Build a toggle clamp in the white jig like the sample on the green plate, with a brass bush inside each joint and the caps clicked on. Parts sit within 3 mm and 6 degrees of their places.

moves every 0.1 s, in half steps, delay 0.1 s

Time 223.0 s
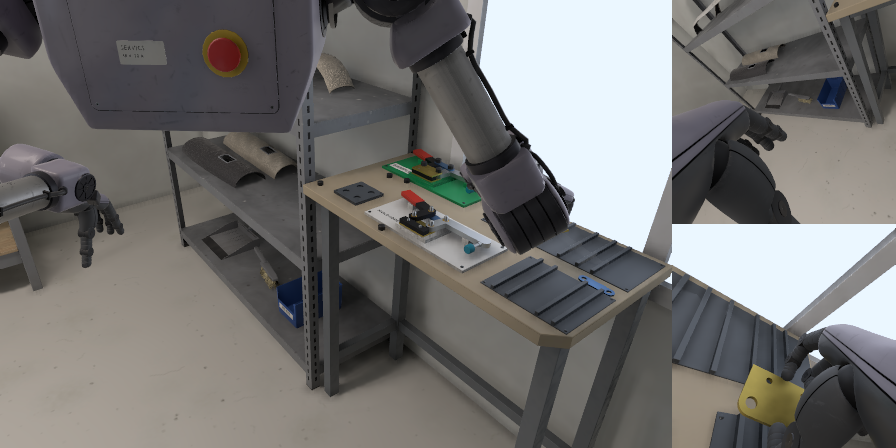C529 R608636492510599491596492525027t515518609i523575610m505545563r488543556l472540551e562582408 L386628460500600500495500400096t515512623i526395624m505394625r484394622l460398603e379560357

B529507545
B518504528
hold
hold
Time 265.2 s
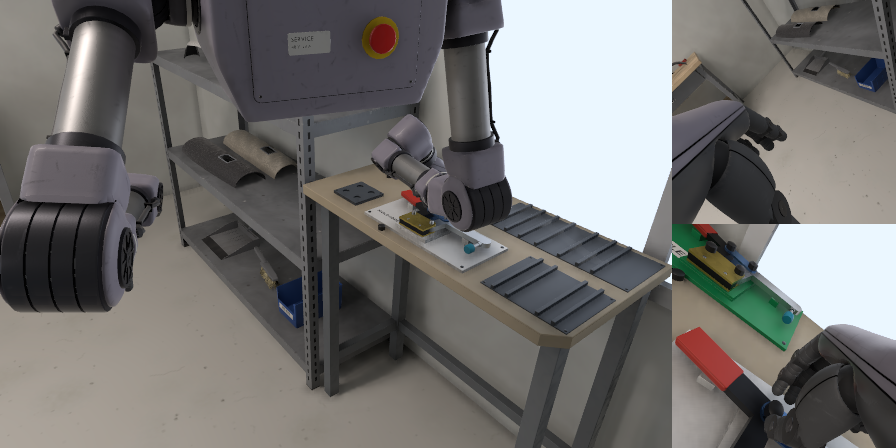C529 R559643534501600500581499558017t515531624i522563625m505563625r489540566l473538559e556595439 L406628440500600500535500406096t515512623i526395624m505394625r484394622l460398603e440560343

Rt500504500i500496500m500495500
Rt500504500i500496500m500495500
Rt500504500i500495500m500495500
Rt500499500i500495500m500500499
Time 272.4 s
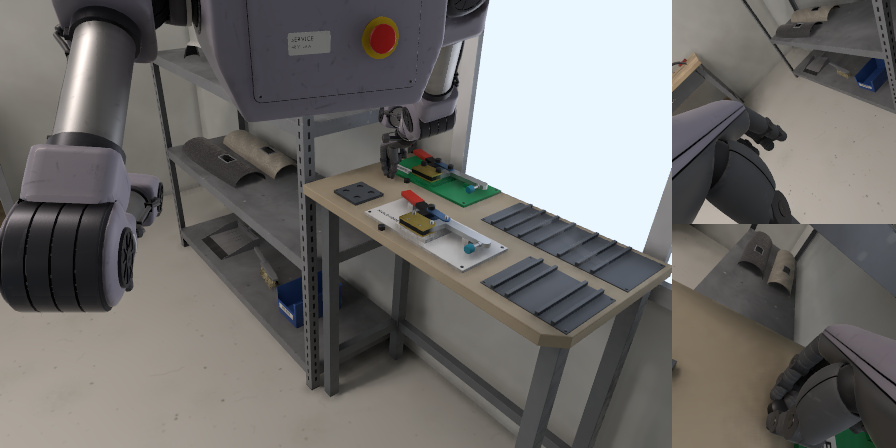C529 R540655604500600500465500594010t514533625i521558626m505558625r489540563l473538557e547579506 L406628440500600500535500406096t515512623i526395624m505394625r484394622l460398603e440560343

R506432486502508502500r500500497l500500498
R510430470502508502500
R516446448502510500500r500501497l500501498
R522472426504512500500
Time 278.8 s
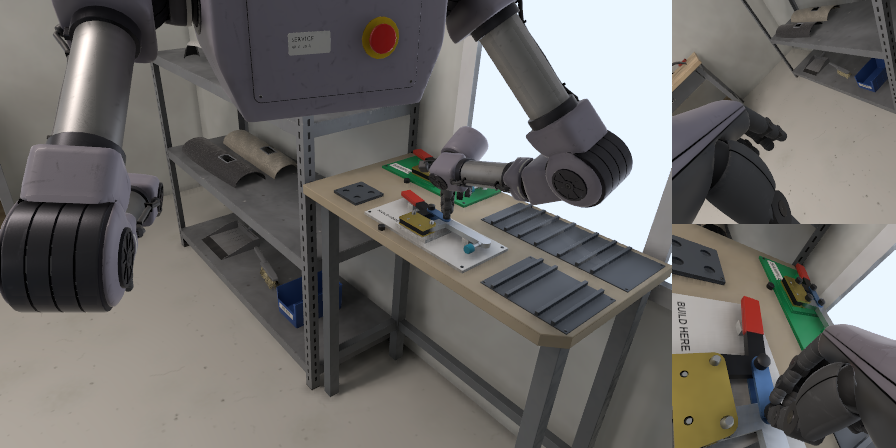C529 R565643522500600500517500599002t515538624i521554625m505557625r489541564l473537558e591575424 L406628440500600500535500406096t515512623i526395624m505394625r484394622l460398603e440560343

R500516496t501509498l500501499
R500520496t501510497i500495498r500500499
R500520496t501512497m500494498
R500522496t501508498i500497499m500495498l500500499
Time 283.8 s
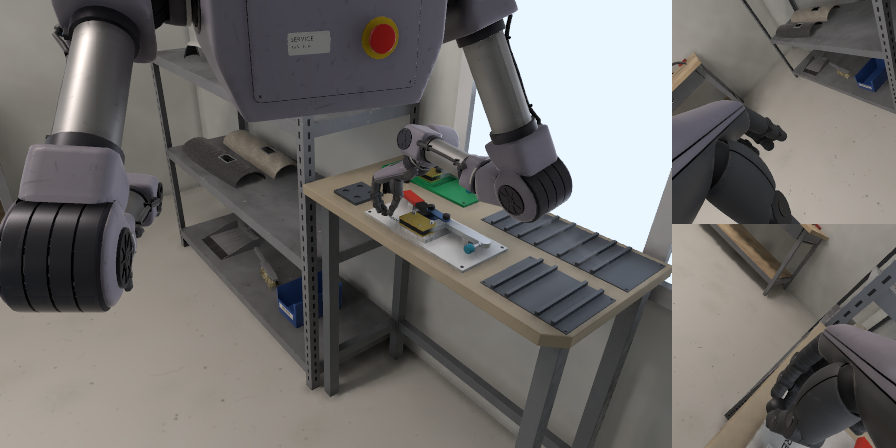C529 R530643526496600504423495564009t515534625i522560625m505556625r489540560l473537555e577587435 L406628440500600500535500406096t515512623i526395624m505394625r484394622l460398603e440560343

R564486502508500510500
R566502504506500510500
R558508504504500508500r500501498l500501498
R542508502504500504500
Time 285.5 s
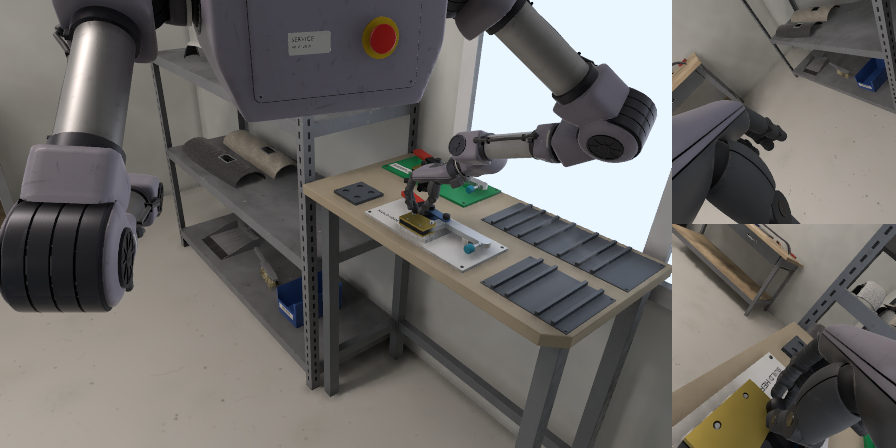C529 R548644527481597514425476562009t515534625i522560625m505556625r488542556l472539551e607565442 L406628440500600500535500406096t515512623i526395624m505394625r484394622l460398603e440560343

R494502506496500496500
R494500506494500492500
R494502504490500488500
R496502502488500484500
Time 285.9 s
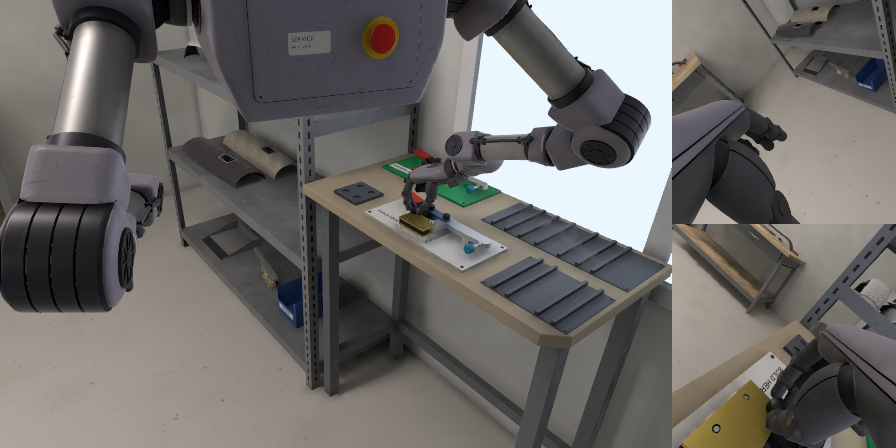C529 R547645528485598511424481563009t515534625i522560625m505556625r488542556l472539551e604569441 L406628440500600500535500406096t515512623i526395624m505394625r484394622l460398603e440560343

R496504504488500486500
R498504502490500488500
hold
hold
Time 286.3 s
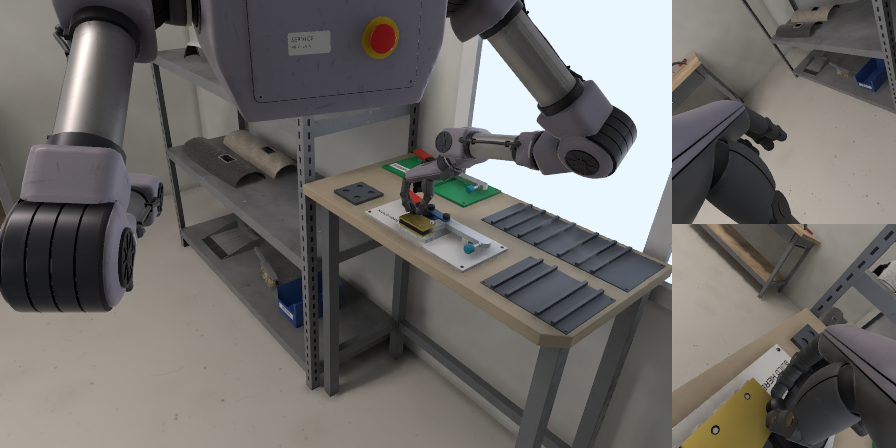C529 R547645528493600504423493564009t515534625i522560625m505556625r488542556l472539551e601572442 L406628440500600500535500406096t515512623i526395624m505394625r484394622l460398603e440560343

hold
R498500500t501513496i499493498m500494497l500501500
R498500500498502498500t500503499i500498499m500498499l500501500
R496496498496500494500t500499500i500501500m500501500l500499500
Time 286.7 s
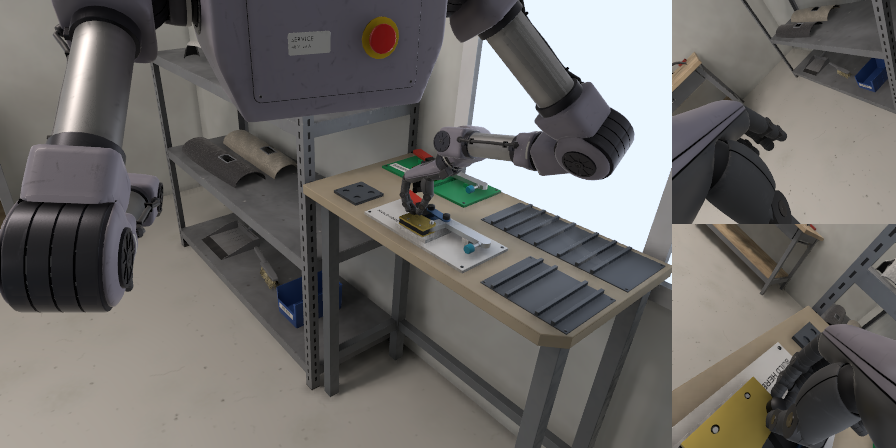C529 R547645528495600503423494564009t515534625i522560625m505556625r488542556l472539551e600572442 L406628440500600500535500406096t515512623i526395624m505394625r484394622l460398603e440560343

R496492498496500490500l500499500
R498492500i500501500m500501500
R498494500498500498500t500500499i500501500
R500496500t500497500i500504500m500503500
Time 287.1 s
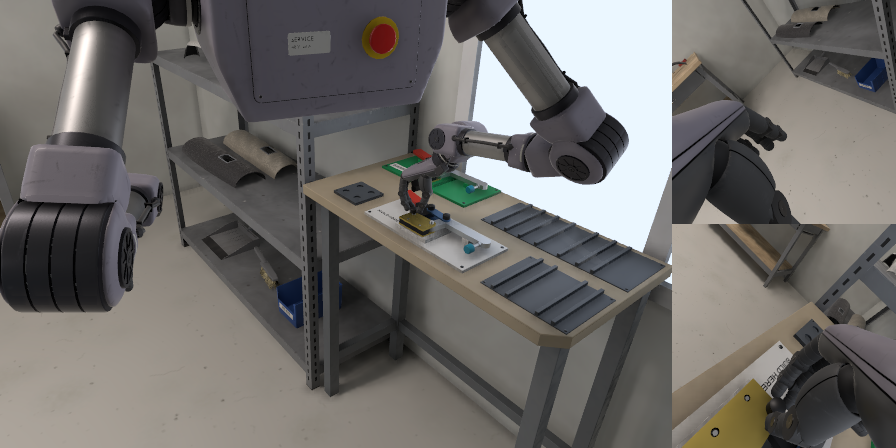C529 R547644528499600501423499564014t515532625i522562625m505559626r488542556l473539551e599574442 L406628440500600500535500406096t515512623i526395624m505394625r484394622l460398603e440560343

Rt500494500i501506500m500508499r500499504l500499503
Rt500496500i500504500r500499505l500499505
Rt500499500i500501500m500504500r500500506
Rt500504500i500497500m500498500r500499507l500500505
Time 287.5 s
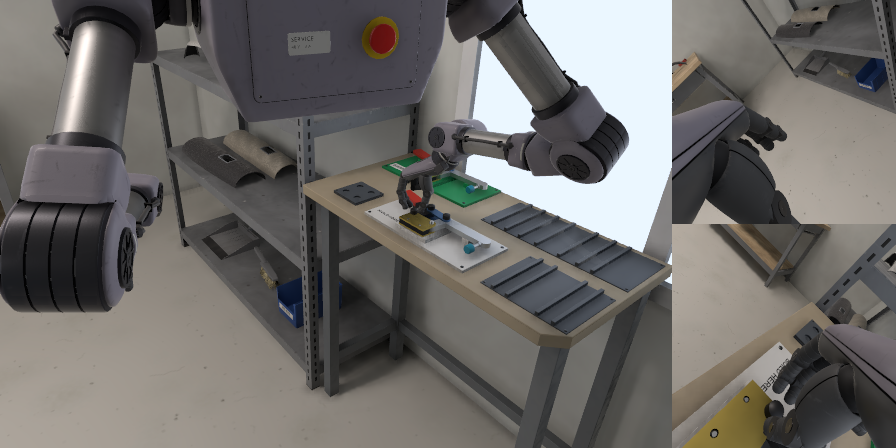C529 R547643528500600500423499564024t515527625i522567625m505565625r488541559l473538554e599574442 L406628440500600500535500406096t515512623i526395624m505394625r484394622l460398603e440560343

Rt500507500i499495500m500495500
Ri499494500m500495500
Rt500505500i499494500m500495500
Rt500505500i499494500m500495500
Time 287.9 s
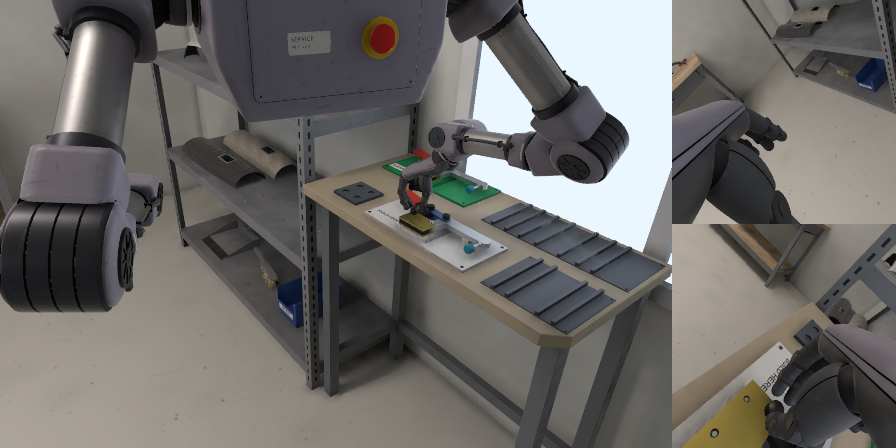C529 R547643528500600500423499564013t515534625i522561626m505561625r489540566l473538559e599574442 L406628440500600500535500406096t515512623i526395624m505394625r484394622l460398603e440560343

Rt500501500i499494500m500495500
Rt500499500i500498500m500495500
Rt501509497i500496498m500497498
Rt501512496r500500499l500500499
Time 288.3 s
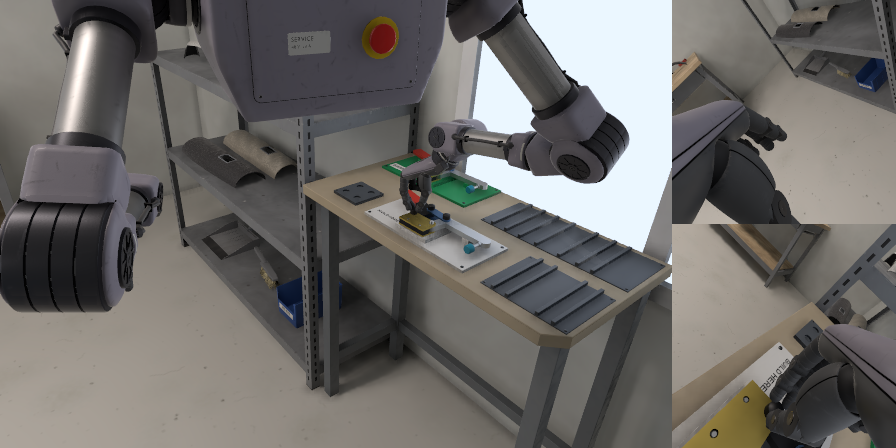C529 R547643528499600500423499564008t515533625i521557626m505556626r489540566l473538559e599574442 L406628440500600500535500406096t515512623i526395624m505394625r484394622l460398603e440560343

R500504500t501511497i500497499r500500498l500500498
R500508500t501506499m500496498r500500497
R500512498t501506499i500496499l500500498
R500516498t501507498r500500498
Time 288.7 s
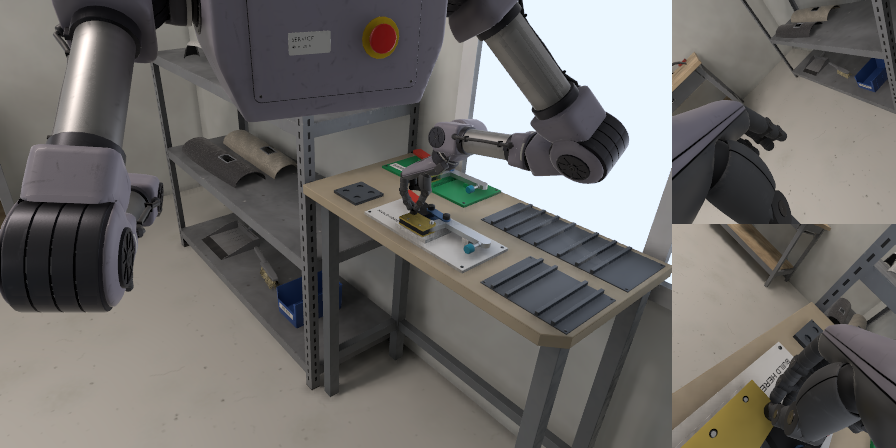C529 R547643528499600500423499564001t515540623i521555625m505557625r489540563l473538557e599574442 L406628440500600500535500406096t515512623i526395624m505394625r484394622l460398603e440560343

R500518498t501508497i500496498m500495498
R500520498t501509497i500495498l500500499
R500522498t501510496r500501499
Rt501512496i500494498m500494497
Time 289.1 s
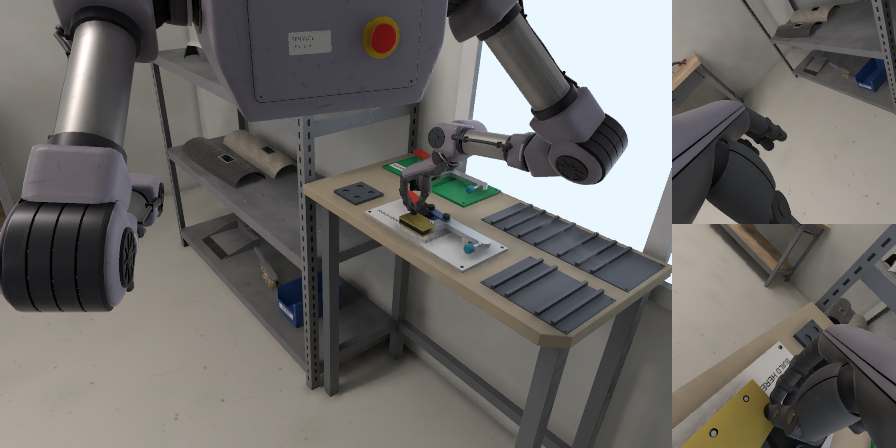C529 R547644528499600501423499564001t515540623i521554625m505557625r489540562l473538556e598574442 L406628440500600500535500406096t515512623i526395624m505394625r484394622l460398603e440560343

R500524496
Rt502514495i499493498m500493497r500500499l500501499
hold
Rt502516494i499492497m500492497r500500499
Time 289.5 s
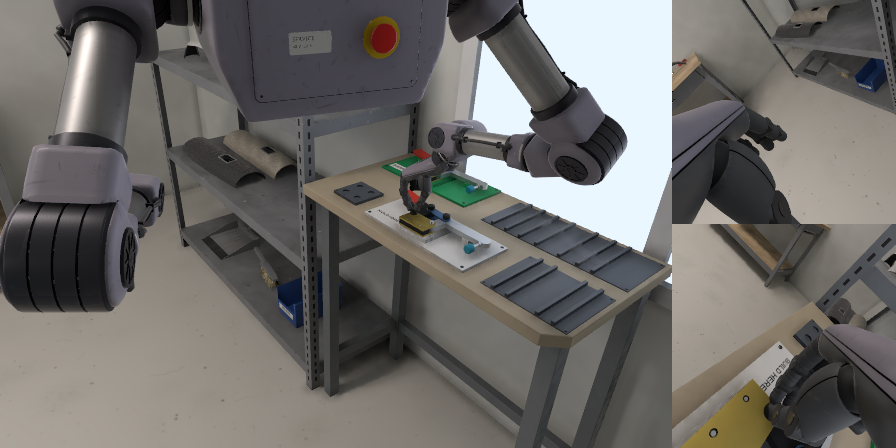C529 R547644528500600501423499564000t515540623i521554625m505556625r488541561l473539555e598575442 L406628440500600500535500406096t515512623i526395624m505394625r484394622l460398603e440560343

Rt502517493m500491496r500500499l500500499
R500514496t502519493i499491496
R500496496
R500476496t503521492i499490496m500490495r500501499
R500460500
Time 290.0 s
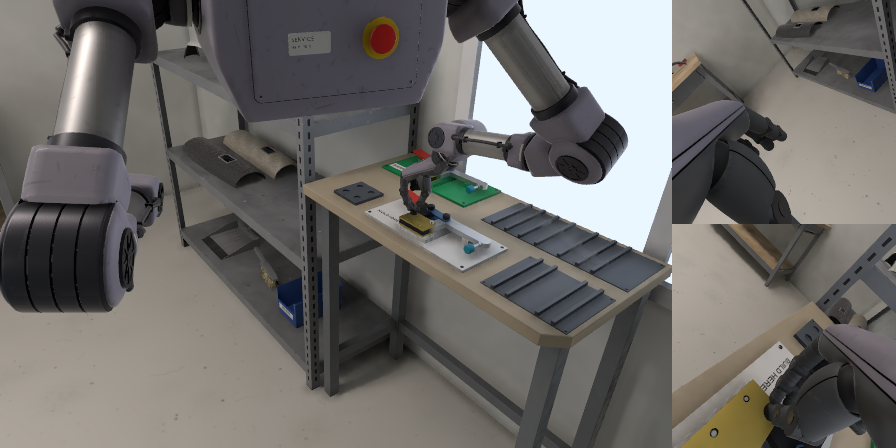C529 R547643528500600500423500564000t515543622i521553625m505555625r488541560l473539554e600573443 L406628440500600500535500406096t515512623i526395624m505394625r484394622l460398603e440560343

R500464502t503516493i499490496m500493497l500500499
R500482500t503516492i499489495m500493497r500500499
Rt500495503i500498501m500502503r500498507l500499506
R500500500t500497502i500498500m500501502
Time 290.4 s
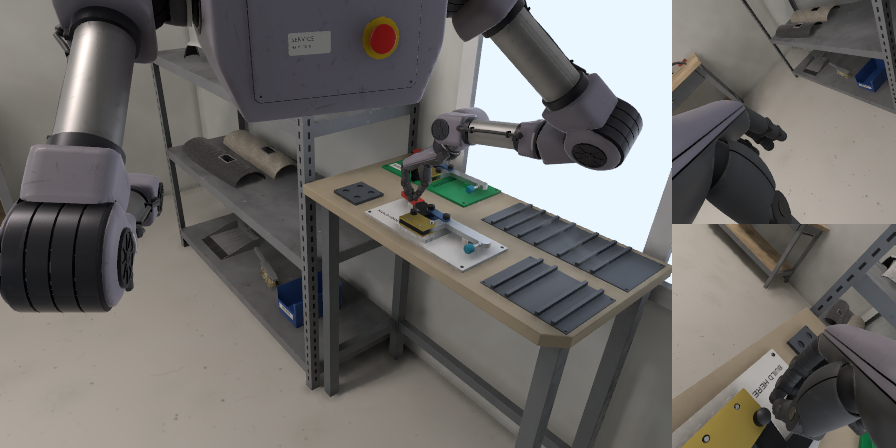C529 R547637528500600500423500564000t515546622i521554625m505551623r488542559l473539553e604569444 L406628440500600500535500406096t515512623i526395624m505394625r484394622l460398603e440560343

Rt502509497i499493497m500496498r500499504l500499503
R500500500t502515494i499492497m500496498r500500499
Rt501505498i500503501m500494496l500500499 L500500500
Rt500482504i502520504m500486479r500501500
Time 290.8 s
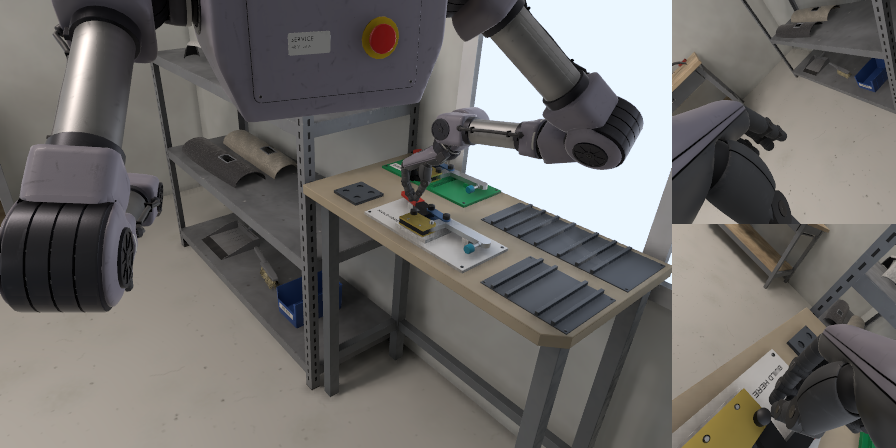C529 R547637528500600500423499564000t514545623i521553626m505552624r489540564l473537558e604569444 L406628440500600500535500406096t515512623i526395624m505394625r484394622l460398603e440560343

Rt499458504i503537503m500488463r500500501
Rt499449500i504540499m500496459r500500502l500500501
Rt501463496i503526497m500505473l500500502
Rt501480496i502517496
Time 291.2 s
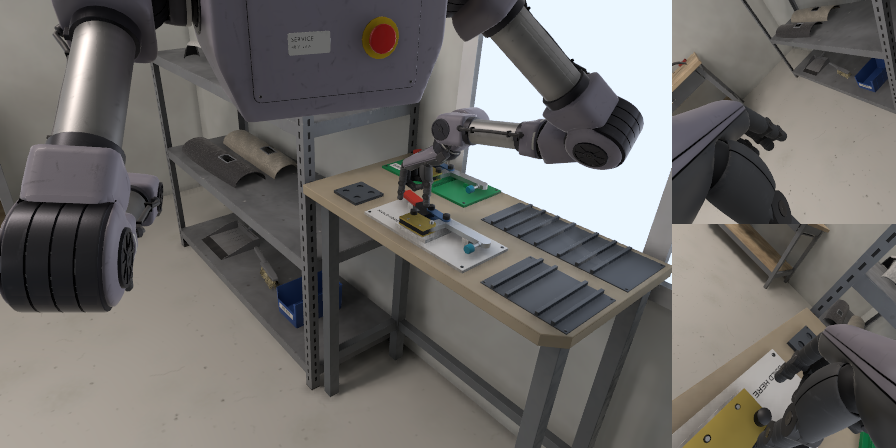C529 R547637527500600500423499564042t514507627i524588629m505539587r489540565l473538558e604569444 L406628440500600500535500406096t515512623i526395624m505394625r484394622l460398603e440560343

Rr500500501
Rm500500499
R502500510500502500500t500504501i500497500
R506500542500508500500t500508502i499493501
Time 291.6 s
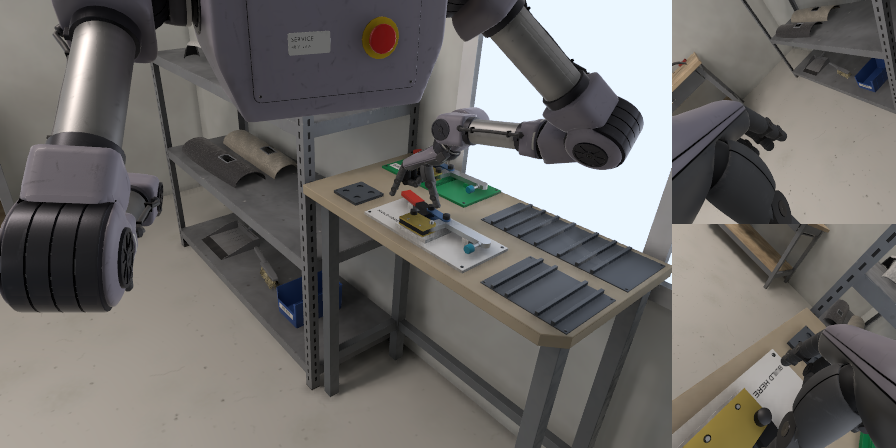C529 R547637527500600500423499564072t515487623i526605625m505544575r489540566l473538560e604569444 L406628440500600500535500406096t515512623i526395624m505394625r484394622l460398603e440560343

R510500576500514500500t500511501i499491500
R512500606500522500500t500512500i499490500
R517500620500528500500t500509500i499490500
R517500626500532498500i499490500
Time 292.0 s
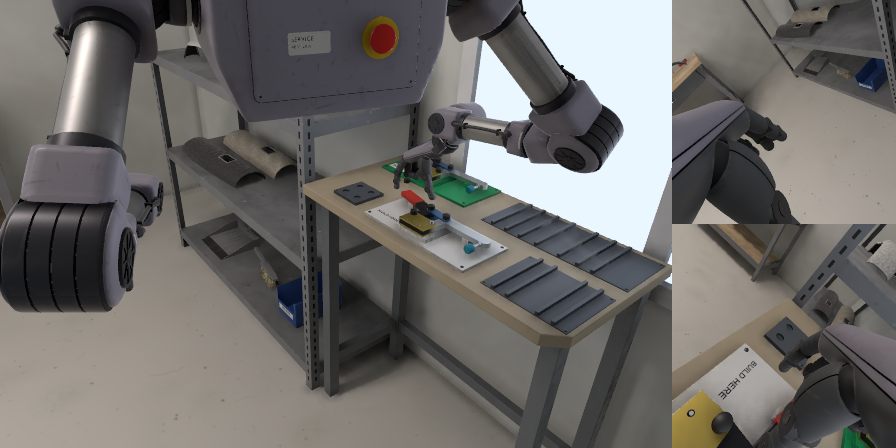C529 R549637542499600500430499571054t515499626i525593625m505543575r489540566l473538560e599574453 L406628440500600500535500406096t515512623i526395624m505394625r484394622l460398603e440560343

R519500632500534498500t500502498i499490500
R517504632502534498500t500505500i499490500
R517510626502532498500t500508500i499490500
R515518616502528498500t500510500i499489500
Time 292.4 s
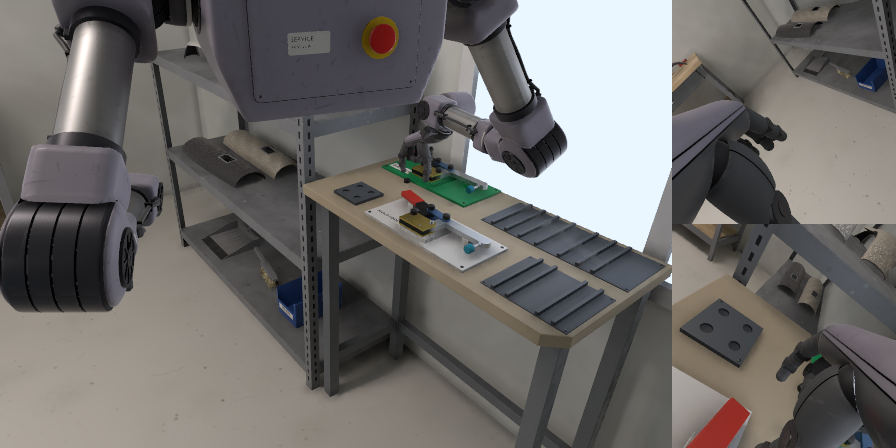C529 R553638572499600500451500587039t515507624i523579626m505543575r489540566l473538560e580585475 L406628440500600500535500406096t515512623i526395624m505394625r484394622l460398603e441560343

R512524596502522498500t500510500i500495500
R512526576502516498500t500509500i500495500
R508522550502510498500t500509500i500496500
R504514522t500499500
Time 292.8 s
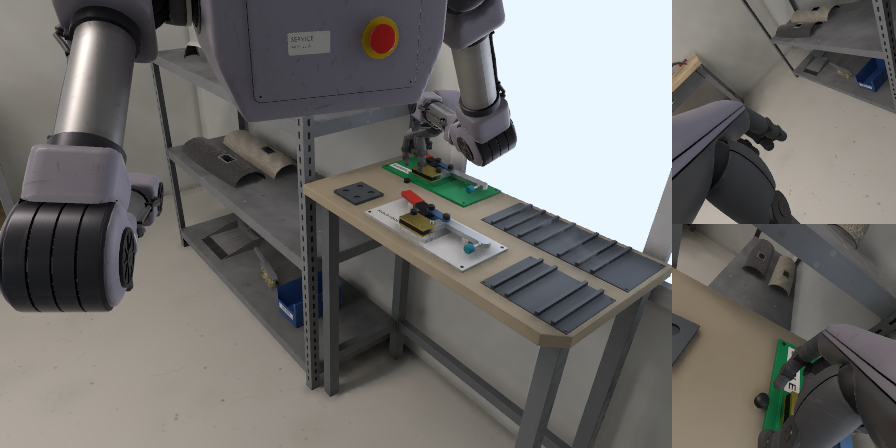C529 R555642591499600500464500593023t515519624i523570626m505543575r489540566l473538560e568584490 L406628440500600500535500406096t515512623i526395624m505394625r484394622l460398603e441560343

Rt501509498i499487497m500500498r500500498l500500498
R500502498500502498500t500501500i500499500m500500499r500499500l500499500
Rt499504500i500503500l500500501
Rt499500501m500500501r500500501l500500501
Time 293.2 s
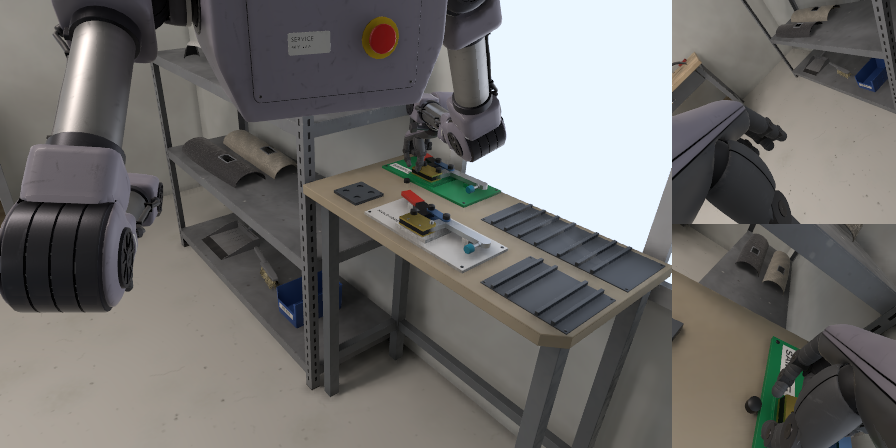C529 R555644593500600500465500594015t515524624i522563625m505543573r489540566l473537559e567584490 L406628440500600500535500406096t515512623i526395624m505394625r484394622l460398603e440560343

hold
Rt500501500i500501501
R502500500
hold
hold
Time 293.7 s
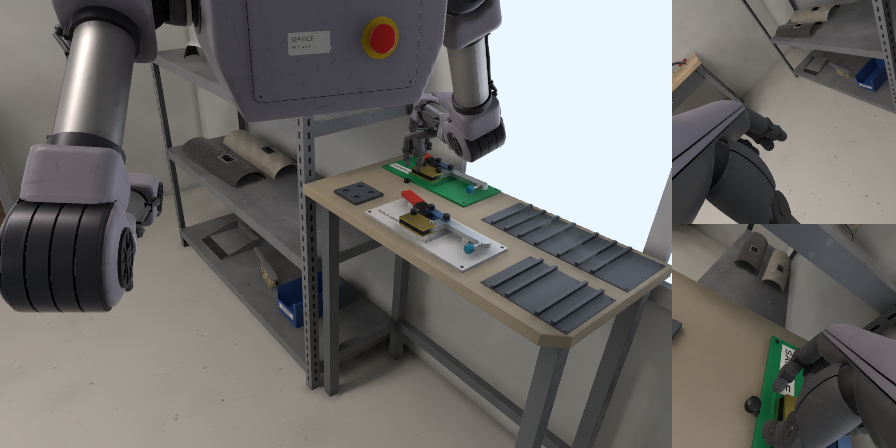C529 R556644593500600500466500594016t515525624i522568626m505543574r489540566l473537560e567584490 L406628440500600500535500406096t515512623i526395624m505394625r484394622l460398603e440560343

hold
R490518504506496492500
R480534508510492486500
R476544508510492486500
R486542506508494490500
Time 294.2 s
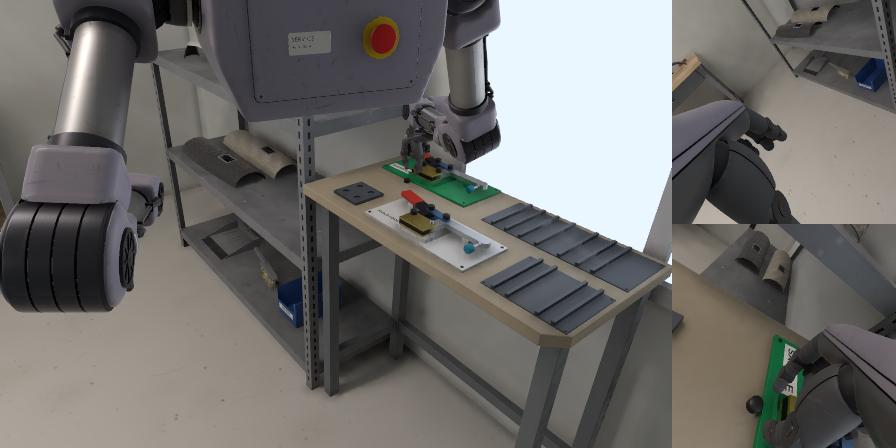C529 R553648594506600504462498593016t515525624i522568626m505543574r489540566l473537560e561586491 L406628440500600500535500406096t515512623i526395624m505394625r484394622l460398603e440560343

R496534502504496494500
R500524502
R500514502
hold
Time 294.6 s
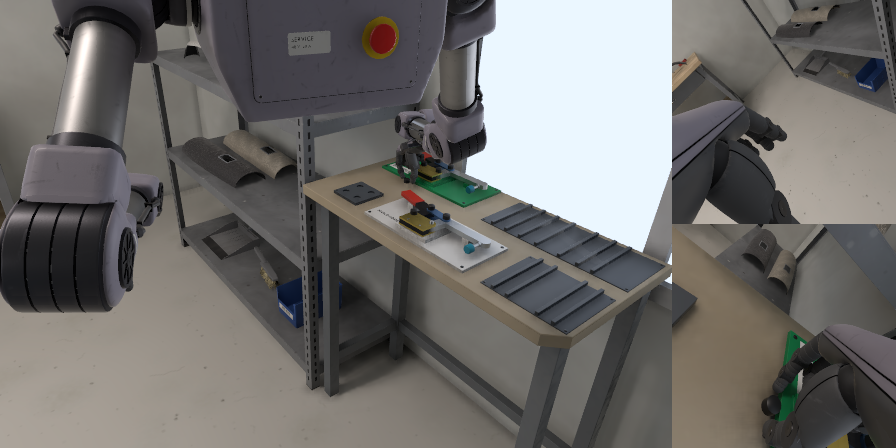C529 R552654595510599507460498592016t515525624i522568626m505543574r489540566l473537560e559586492 L406628440500600500535500406096t515512623i526395624m505394625r484394622l460398603e440560343

hold
Rt500502500i500498500
Rt500505500i499494500
hold
Rt500504500i499493499
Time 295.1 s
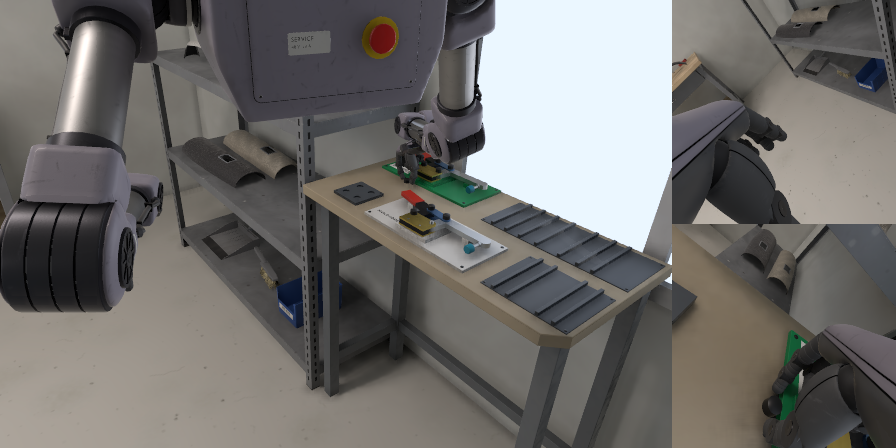C529 R552655595510599507460497591011t515528624i522564626m505543574r489540566l473537560e558586492 L406628440500600500535500406096t515512623i526395624m505394625r484394622l460398603e440560343

Rt500504500i499493499
Rt500504500
Rt501503499i500497499
Rt501511497i499490496m500500498r500500498l500500498
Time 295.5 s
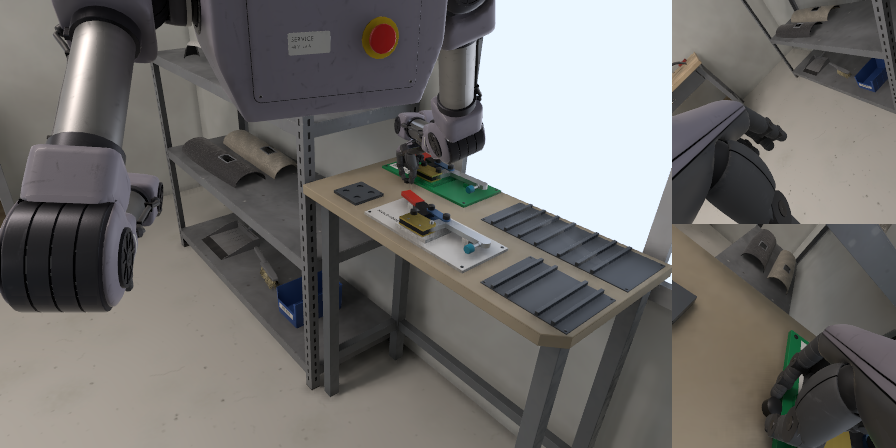C529 R552655595510599507460497592006t515531625i522560626m505543574r489540566l473537560e558586492 L406628440500600500535500406096t515512623i526395624m505394625r484394622l460398603e440560343

Rt502518494i498483493m500500497r500500497
Rt502519493i498482492m500500497r500500497l500500497
R500496498t503519493i498481492m500500497r500500497
R500470496500504500500t504518494m500500497r500500497l500500498
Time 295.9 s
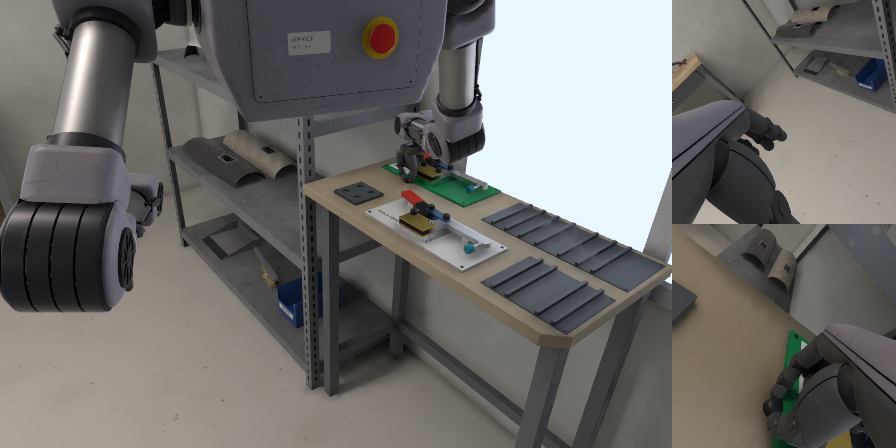C529 R552655595510599507460497592003t513533624i521559625m505544571r489540564l473537557e558586492 L406628440500600500535500406096t515512623i526395624m505394625r484394622l460398603e440560343

R502442494502506502500t505518494m500500497r500500497l500500498
R502430482502508502500t506518494m500500497r500500497l500500498
R502436464502510502500
R502458442502514502500m500500497r500501497l500501498
